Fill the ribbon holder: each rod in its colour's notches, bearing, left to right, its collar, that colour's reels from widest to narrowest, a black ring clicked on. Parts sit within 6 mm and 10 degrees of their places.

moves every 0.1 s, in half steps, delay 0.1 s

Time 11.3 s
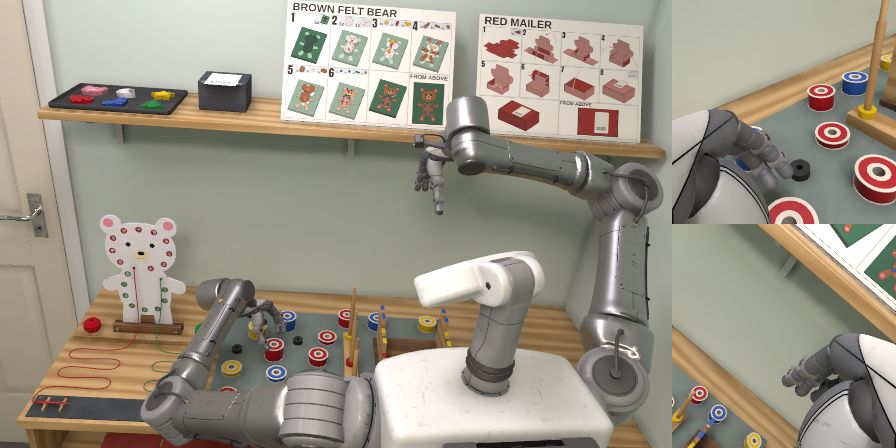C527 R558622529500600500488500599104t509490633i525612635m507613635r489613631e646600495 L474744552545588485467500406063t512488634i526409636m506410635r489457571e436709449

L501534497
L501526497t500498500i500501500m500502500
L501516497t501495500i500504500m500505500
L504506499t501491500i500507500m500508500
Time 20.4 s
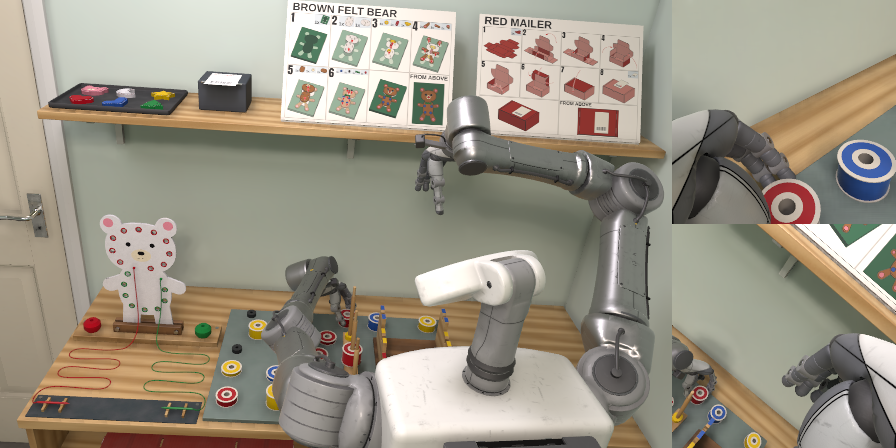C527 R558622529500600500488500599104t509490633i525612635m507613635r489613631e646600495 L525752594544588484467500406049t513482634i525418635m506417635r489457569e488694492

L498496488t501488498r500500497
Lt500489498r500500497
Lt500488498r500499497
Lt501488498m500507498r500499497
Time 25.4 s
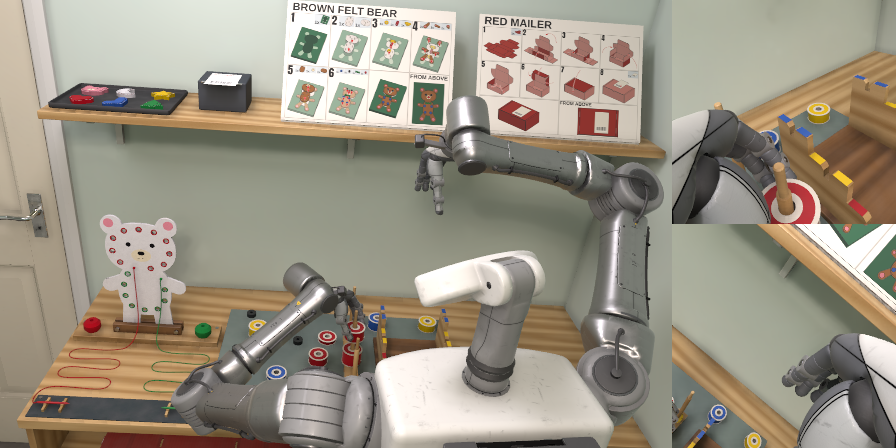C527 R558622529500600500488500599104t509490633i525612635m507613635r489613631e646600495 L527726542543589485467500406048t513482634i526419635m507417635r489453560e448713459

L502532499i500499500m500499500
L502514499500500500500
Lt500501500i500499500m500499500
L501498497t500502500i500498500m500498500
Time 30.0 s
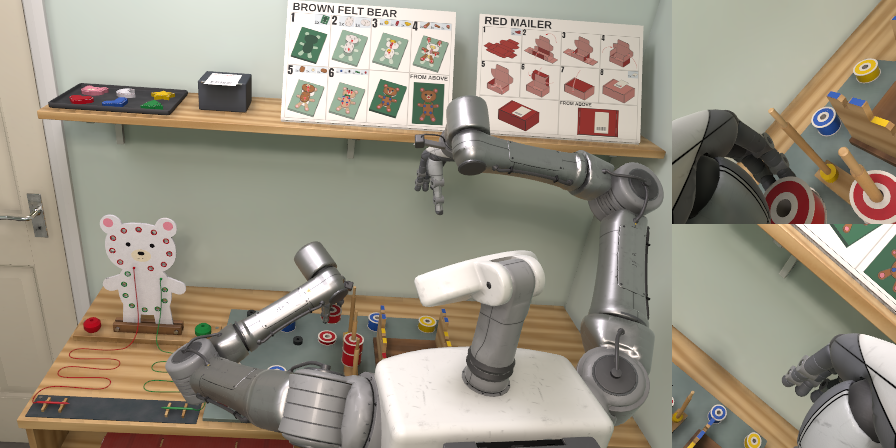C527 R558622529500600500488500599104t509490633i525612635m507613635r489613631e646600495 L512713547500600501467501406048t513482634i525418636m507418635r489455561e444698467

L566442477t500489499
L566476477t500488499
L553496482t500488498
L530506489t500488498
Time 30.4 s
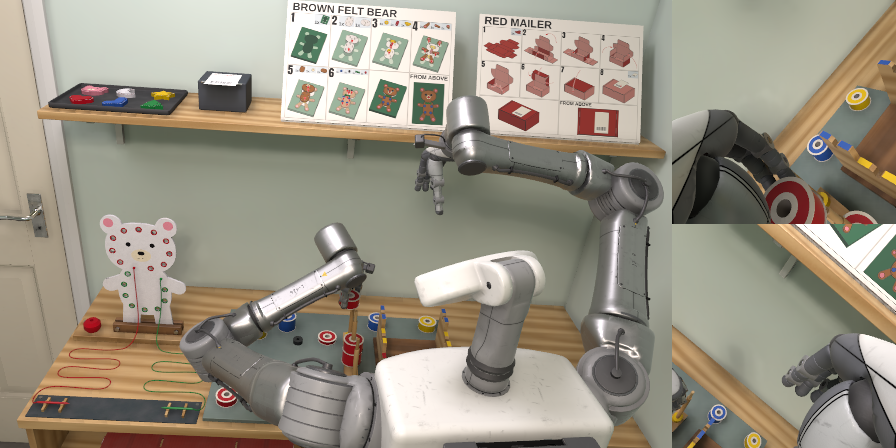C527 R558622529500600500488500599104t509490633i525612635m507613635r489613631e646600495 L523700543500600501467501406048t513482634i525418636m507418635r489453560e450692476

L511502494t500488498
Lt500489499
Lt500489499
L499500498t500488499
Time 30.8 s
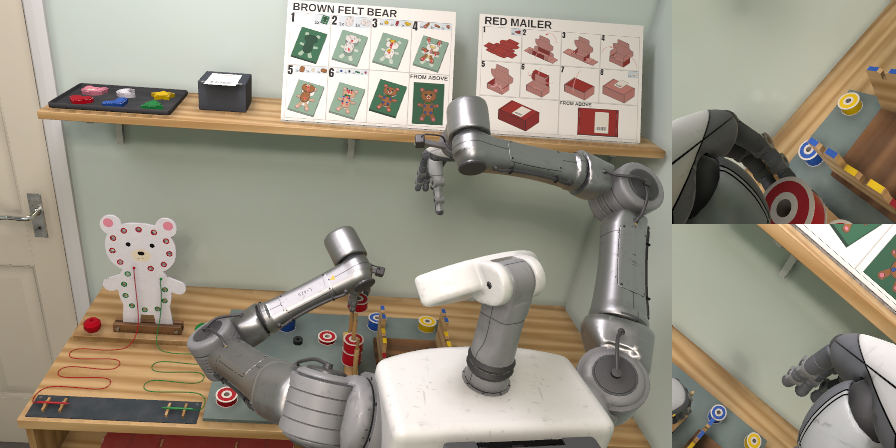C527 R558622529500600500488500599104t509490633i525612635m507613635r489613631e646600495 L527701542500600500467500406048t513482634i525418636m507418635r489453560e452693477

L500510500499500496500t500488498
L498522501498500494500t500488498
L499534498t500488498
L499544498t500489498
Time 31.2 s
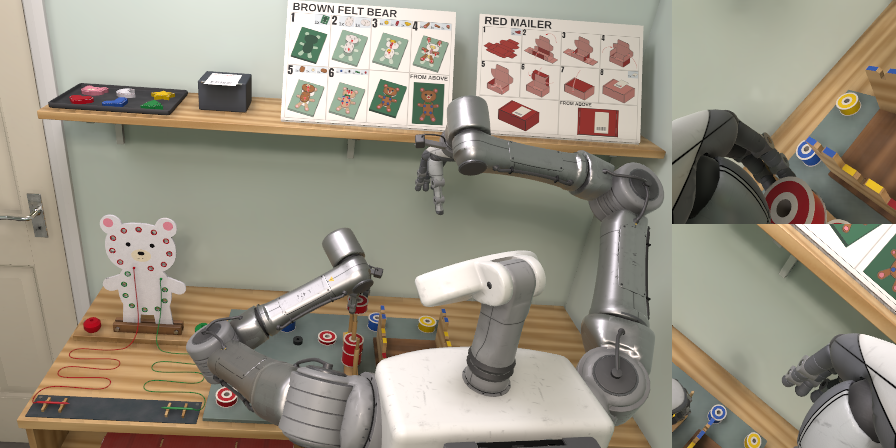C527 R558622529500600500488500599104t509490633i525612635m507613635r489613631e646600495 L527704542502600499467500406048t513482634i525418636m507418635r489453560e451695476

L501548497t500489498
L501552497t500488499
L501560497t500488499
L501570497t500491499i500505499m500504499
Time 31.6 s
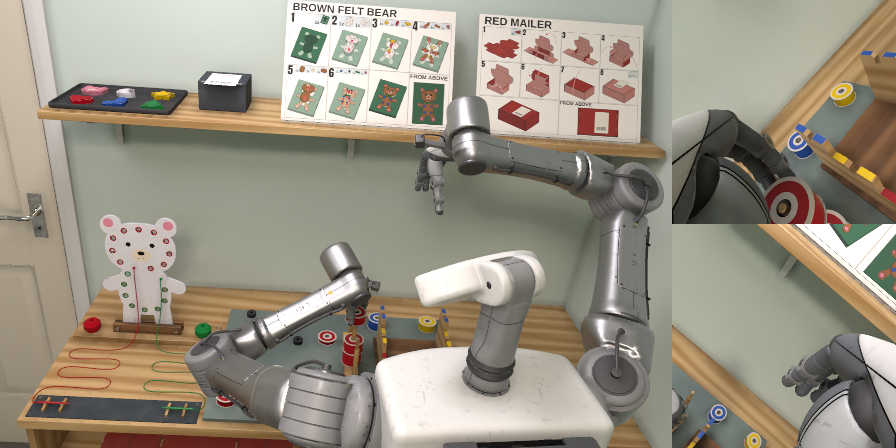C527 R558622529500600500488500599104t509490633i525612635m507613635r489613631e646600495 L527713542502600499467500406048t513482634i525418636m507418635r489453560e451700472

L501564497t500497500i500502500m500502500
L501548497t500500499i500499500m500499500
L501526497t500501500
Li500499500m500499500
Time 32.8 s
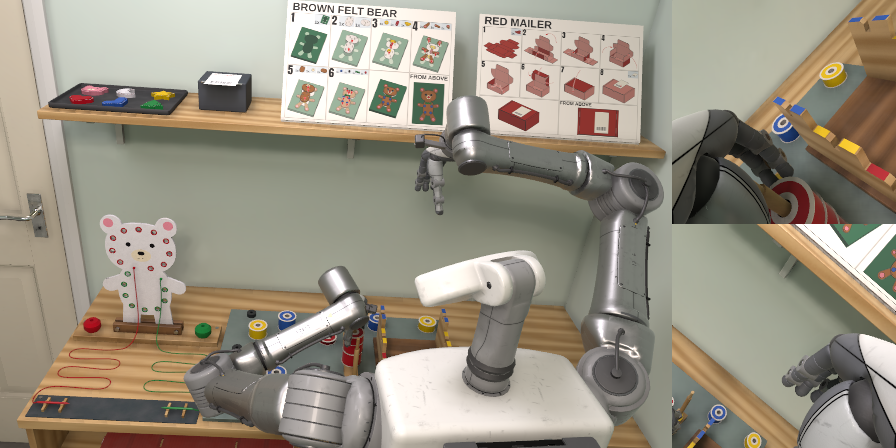C527 R558622529500600500488500599104t509490633i525612635m507613635r489613631e646600495 L527728542503600499467500406063t512489634i526409636m507409636r489456568e452708467

L484448491
L448458475
L417478461
L399498455
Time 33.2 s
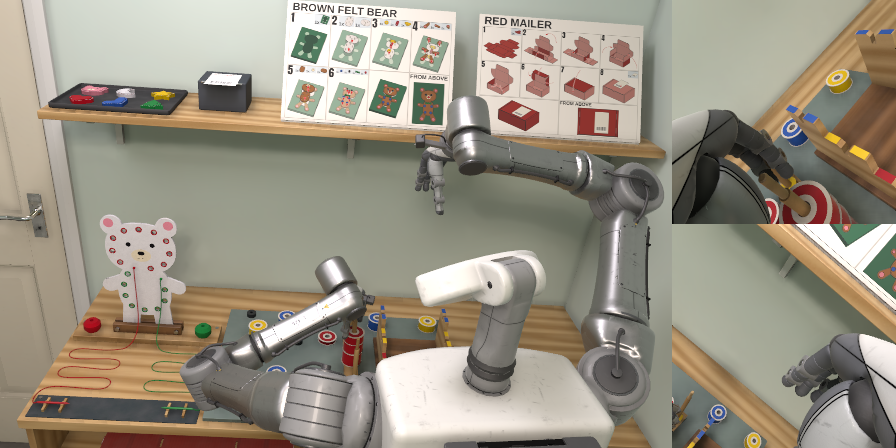C527 R558622529500600500488500599104t509490633i525612635m507613635r489613631e646600495 L523720540502600500467500406064t512489634i526409636m507409636r489456571e448704466

L394510452
L394512452501500502500
L396512452
L399512453
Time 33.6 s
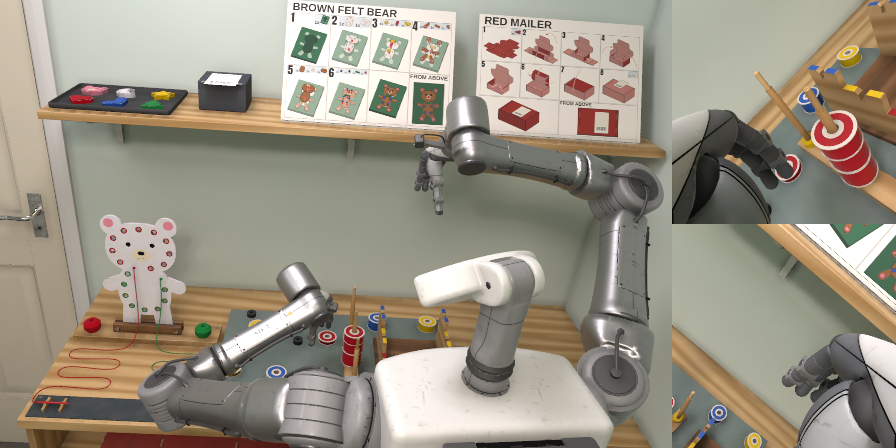C527 R558622529500600500488500599104t509490633i525612635m507613635r489613631e646600495 L501721531502600500467501406064t512489634i526409636m507409636r489456571e432702449

L397514453
L397514453499500503500
L396514452
L396512452
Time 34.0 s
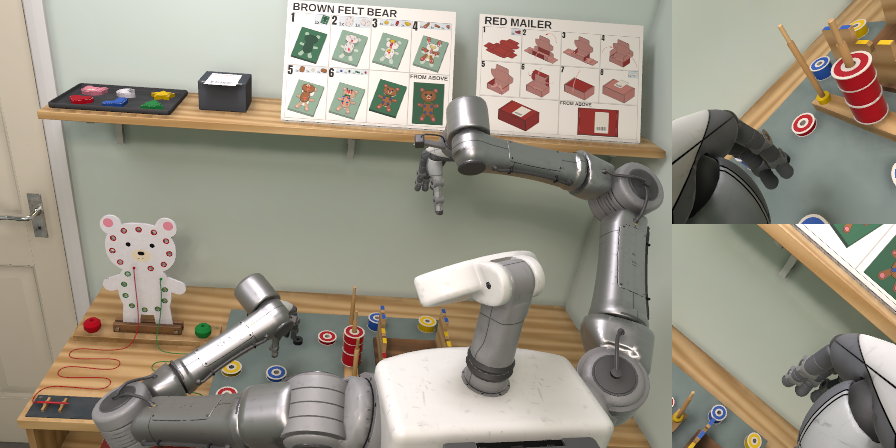C527 R558622529500600500488500599104t509490633i525612635m507613635r489613631e646600495 L480724522502600500467501406064t512489634i526409636m507409636r489456571e420697429

L399516453
L401522454
L414540460501500502500
L440568471
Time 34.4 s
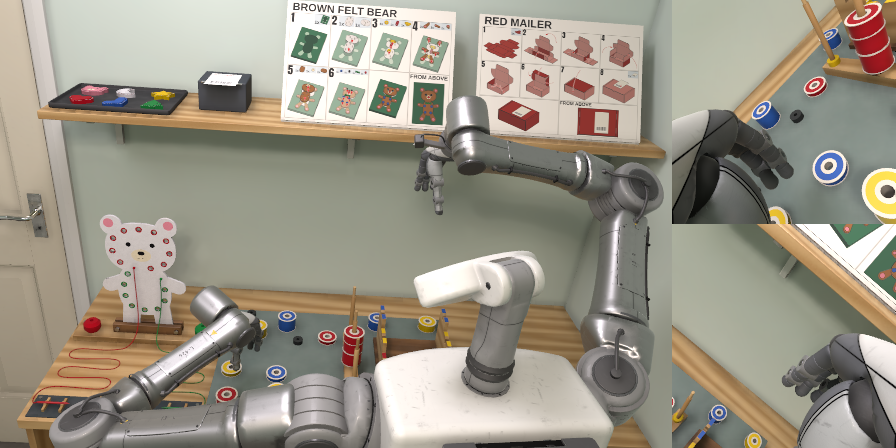C527 R558622529500600500488500599104t509490633i525612635m507613635r489613631e646600495 L458728512501600500467501406064t512489634i526409636m507409636r489456571e412687409

L468582484
L489574493
L499548498
L503522497
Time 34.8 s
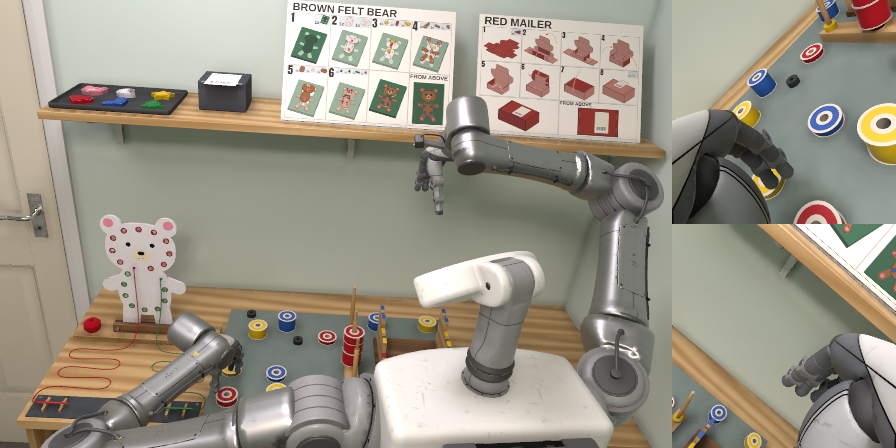C527 R558622529500600500488500599104t509490633i525612635m507613635r489613631e646600496 L449742509501600500467501406064t512489634i526409636m507409636r489456571e413690401

hold
hold
hold
hold
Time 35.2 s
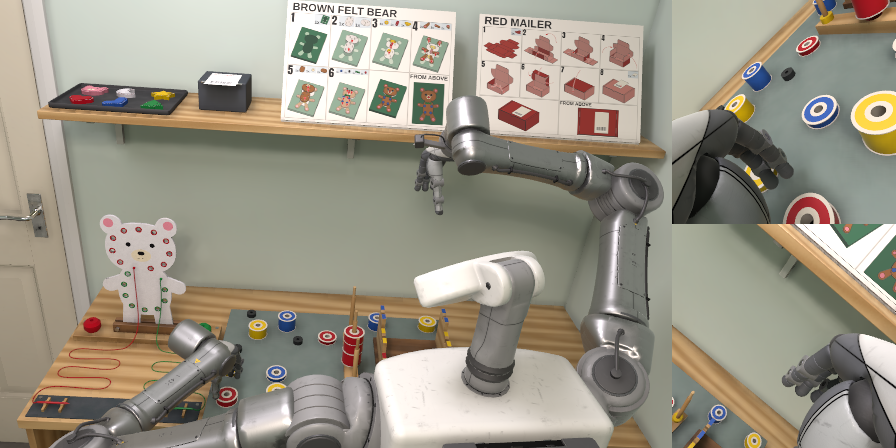C527 R558622529500600500488500599104t509490633i525612635m507613635r489613631e646600496 L449746508501600500467501406064t512489634i526409636m507409636r489456571e414692400

hold
L503496501
hold
hold
hold
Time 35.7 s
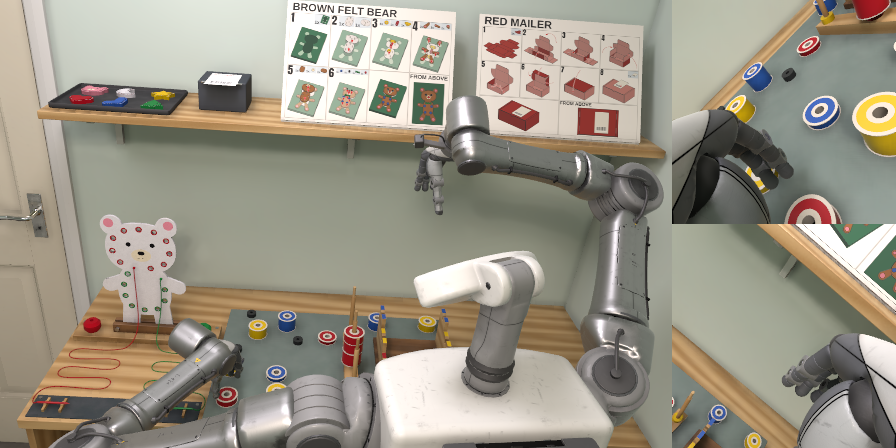C527 R558622529500600500488500599104t509490633i525612635m507613635r489613631e646600496 L449745509501600500467501406064t512489634i526409636m507409636r489456571e414692401

L502518499
L502536499
L504544499
L502540499t500499500i500501500m500502500
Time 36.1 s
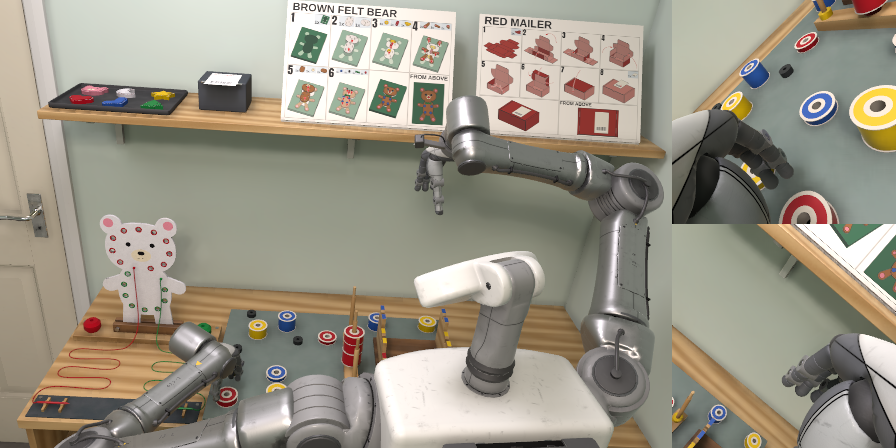C527 R558622529500600500488500599104t509490633i525612635m507613635r489613631e646600496 L449749509501600500467500406064t512489634i526409636m507409636r489456571e415695401

L504524499501500502500t501495500i500504500m500506500
L501510497t501492500i500508500m500509500
L501500497t502491500i500510500m500505500
Lt501496500i500505500m500505500
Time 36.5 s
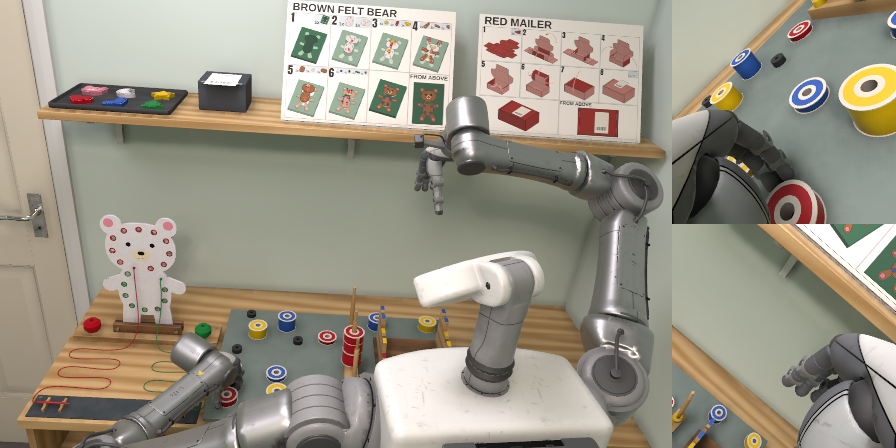C527 R558622529500600500488500599104t509490633i525612635m507613635r489613631e646600496 L449755509500600500467500406054t513485634i526414636m507415636r489456571e416699401

Lt500500499i500501500m500502500
Lt500495499i499502499m500504499r500500499
L502494499t501490499i499505499m500504499r500500497
L502472499t501488499m500505498
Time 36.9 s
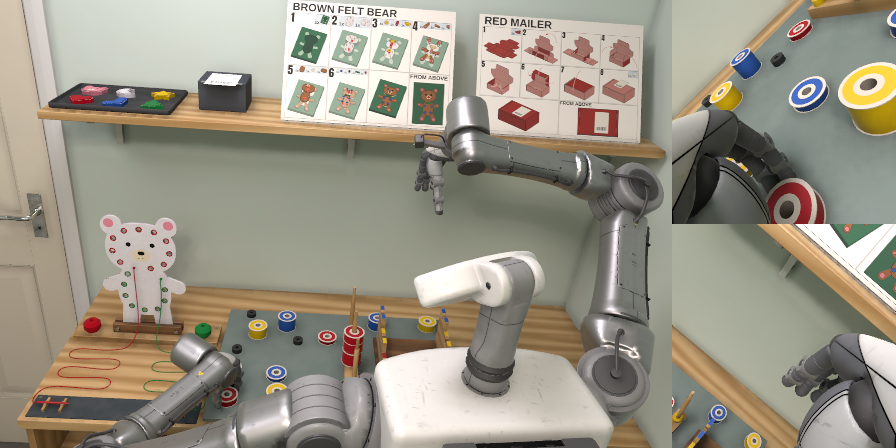C527 R558622529500600500488500599104t509490633i525612635m507613635r489613631e646600496 L449755509500600500467500406050t513483634i526417636m507418636r489456571e416699401

L506444500t501487498i500506499m500506498r500500497
L524422508t501488498i499507499r500500497
L548414518t501488499i499507499r500500497
L570420527t500488499m500506499r500499497
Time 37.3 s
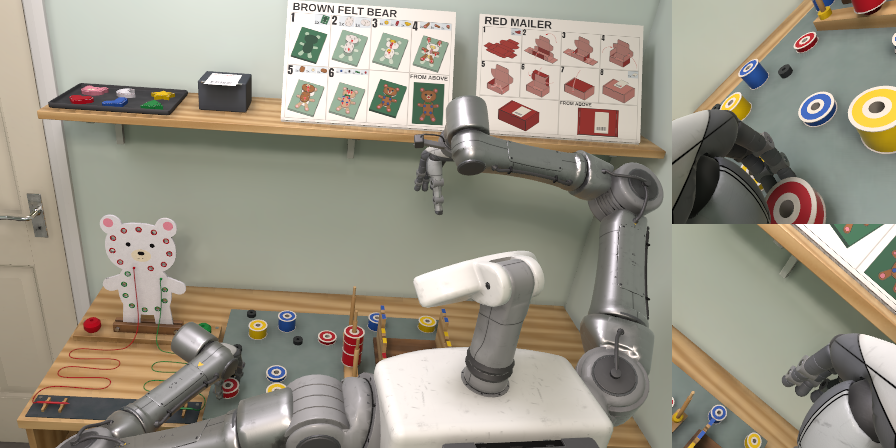C527 R558622529500600500488500599104t509490633i525612635m507613635r489613631e646600496 L451746510500600501467501406048t513482634i526418635m507418635r489456567e415694402

L586430534t500488499r500499497
L591436538t500488498r500499497
L593436537t500488498r500499497
L593438536t500488498
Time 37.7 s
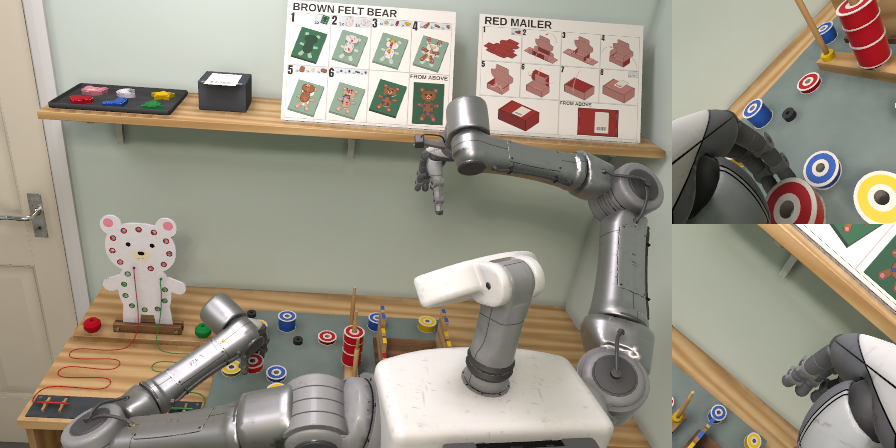C527 R558622529500600500488500599104t509490633i525612635m507613635r489613631e646600496 L467731516500600500467500406048t513482634i526418635m507419635r489455563e416694416

L593438536t500488498r500499499
L593438537t500488498r500499499
L593436537t500488498
L593438537t500488498
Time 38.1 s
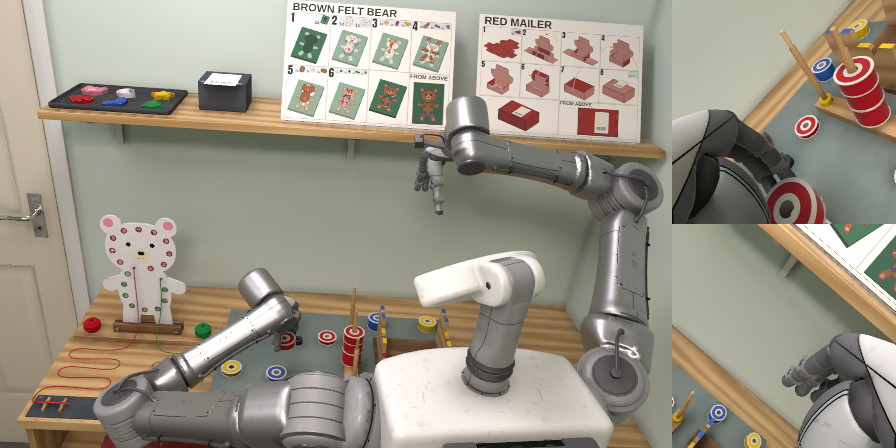C527 R558622529500600500488500599104t509490633i525612635m507613635r489613631e646600495 L485719524500600500467500406048t513482634i526418635m507419635r489454560e422696436

L593438537t500488498
L595440537t500488499
L596444539t500488499
L598458540t500488499
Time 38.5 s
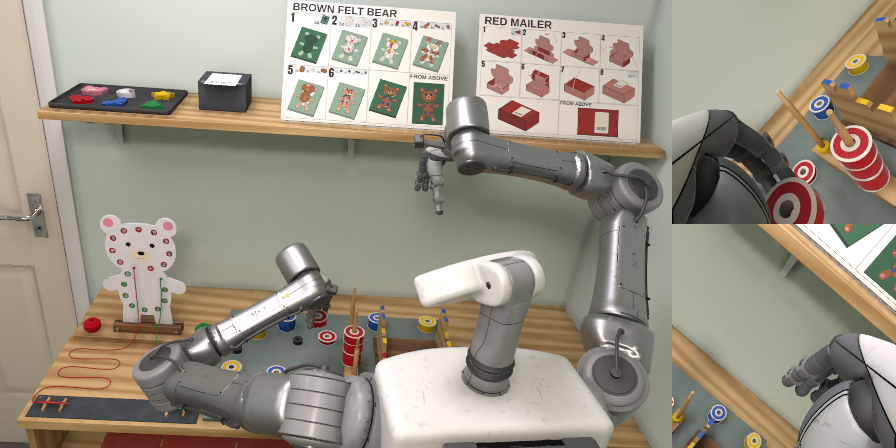C527 R558622529500600500488500599104t509490633i525612635m507613635r489613631e646600495 L504707532500600500467500406048t513482634i526418635m507419635r489454560e433693458

L598474538t500488498
L582492531t500488498
L558504523t500488498
L530506510t500488498
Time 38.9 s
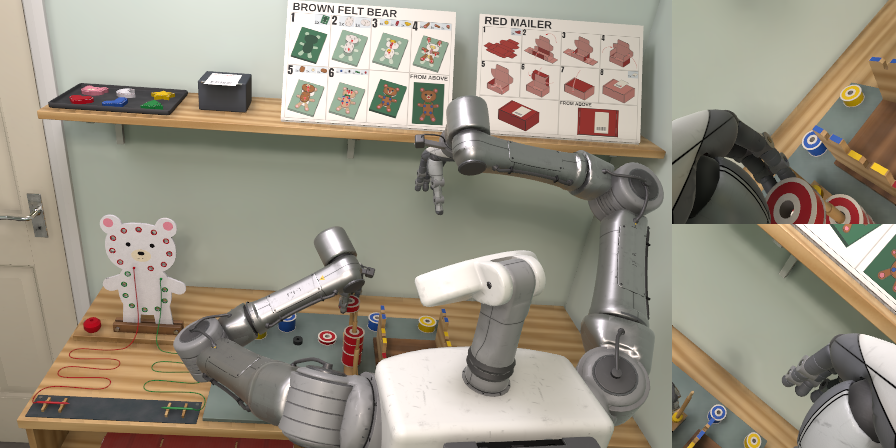C527 R558622529500600500488500599104t509490633i525612635m507613635r489613631e646600495 L523701540499600500467500406048t513482634i526418635m507419635r489454560e447691474

L511502502t500488498
Lt500488498i500506499
Lt500488498
Lt500488499
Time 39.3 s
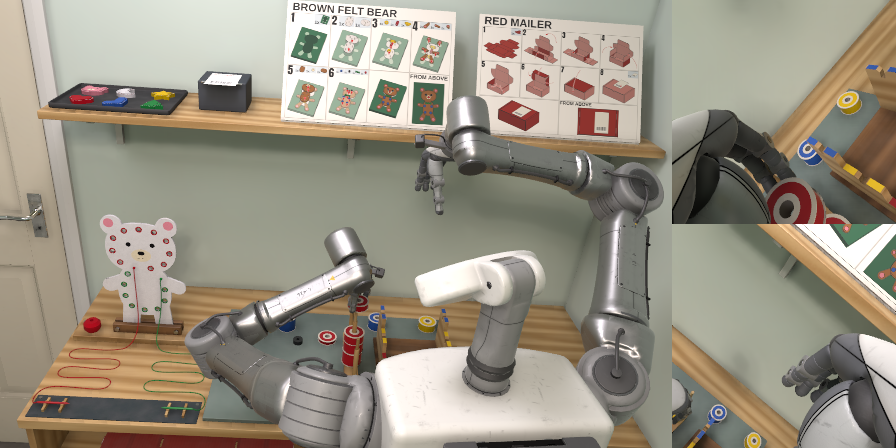C527 R558622529500600500488500599104t509490633i525612635m507613635r489613631e646600495 L527702542500600500467500406048t513482634i526418635m507419635r489454560e451691477

Lt500488499
L499498496t500488499
Lt500487498
Lt500487498
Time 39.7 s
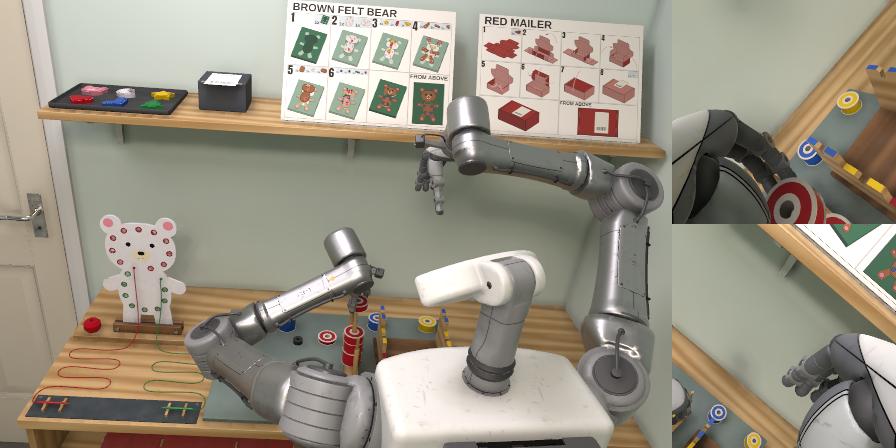C527 R558622529500600500488500599104t509490633i525612635m507613635r489613631e646600495 L527702542500600500467500406048t513482634i526418635m507419635r489454560e450692476

Lt500488498
Lt500488498
Lt500488498
L500506500t500488498
L500518500499500503500t500488498
L500532500t500488498
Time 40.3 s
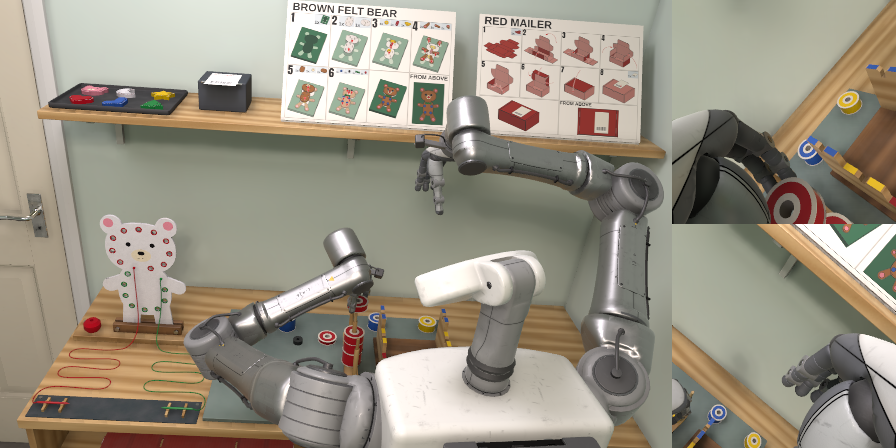C527 R558622529500600500488500599104t509490633i525612635m507613635r489613631e646600495 L527703542500600500467500406048t513482634i526418635m507419635r489454560e450692476

L500542500t500488499
L501552497t500488499
L501554497t500488499
L501554497t500494499i499503500m500503499
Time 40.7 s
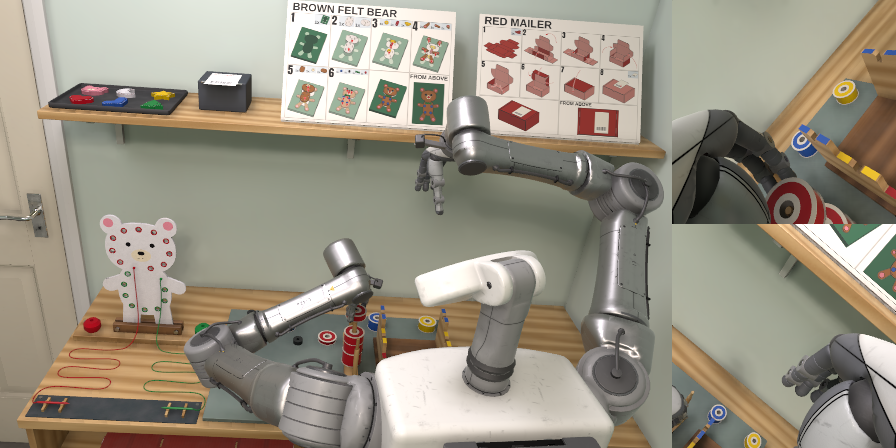C527 R558622529500600500488500599104t509490633i525612635m507613635r489613631e646600495 L527711542499600500467499406048t513482634i526418635m507419635r489454560e450696474

L501552497t500500499i500500501m500501500
L501540497i500499500m500499500
L501518497t500501500
Li500499499m500499500
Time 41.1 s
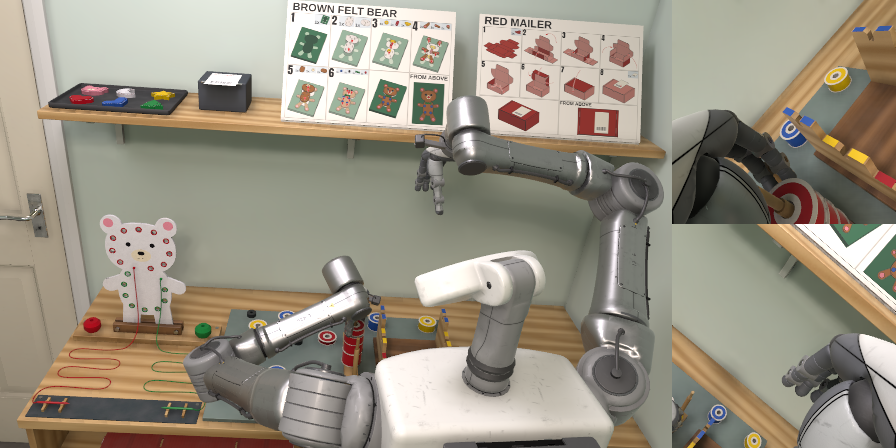C527 R558622529500600500488500599104t509490633i525612635m507613635r489613631e646600495 L527722542499600500467499406050t513484634i526417636m507418635r489454560e451702470

Lt500501500i500499500m500499500
Lt499504500i500495500m500495500r500500501
Lt499505500i500493500m500492500r500502505
Lr500503507
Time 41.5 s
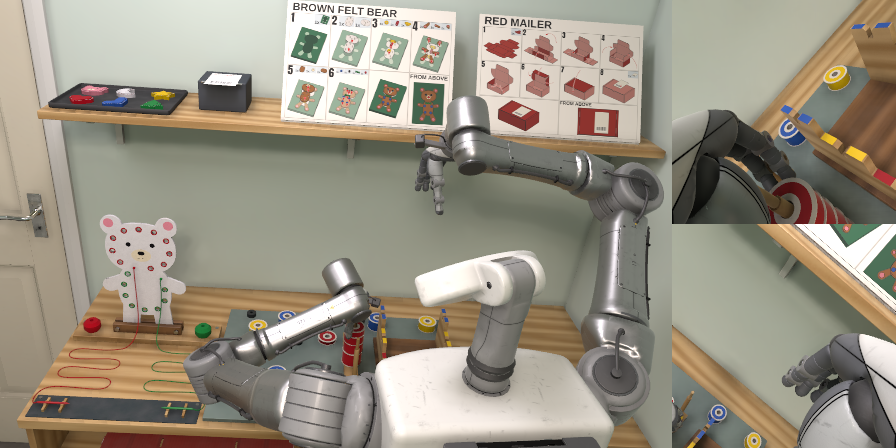C527 R558622529500600500488500599104t509490633i525612635m507613635r489613631e646600495 L527722542499600500467499406054t513486634i526415635m507416635r489454560e451703470

Lt500501500i499497500r500503507
Lr500501506
L499484498
L499460498
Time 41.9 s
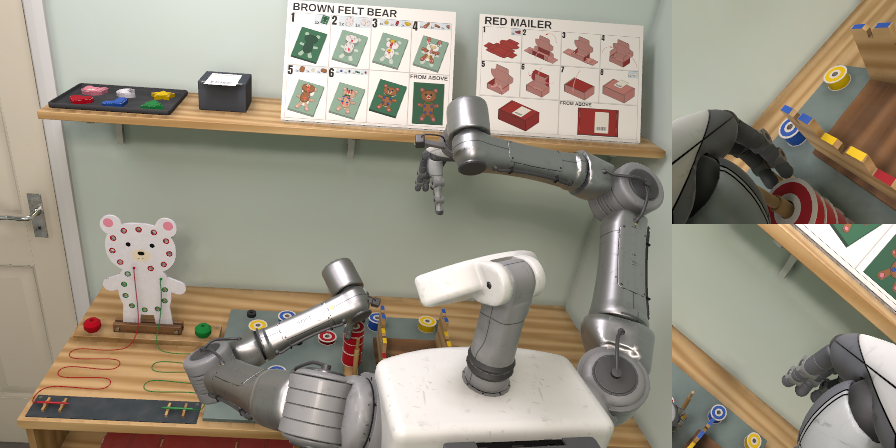C527 R558622529500600500488500599104t509490633i525612635m507613635r489613631e646600495 L527722542499600500467499406064t512489634i526409635m507409635r489457569e450703470

L500428500501502502500r500500501
L499404503500504500500
L488410526500506500500
L469436559502508499500
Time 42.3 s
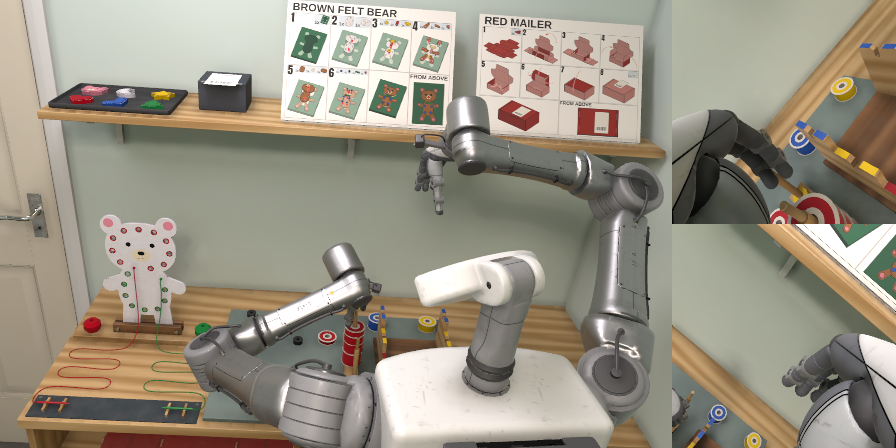C527 R558622529500600500488500599104t509490633i525612635m507613635r489613631e646600495 L526710542499600500466500406064t512489634i525409635m507409635r489457571e450696474

L453466586502508499500
L447486597501506497500
L450510594501508497500
L453536586502510499500
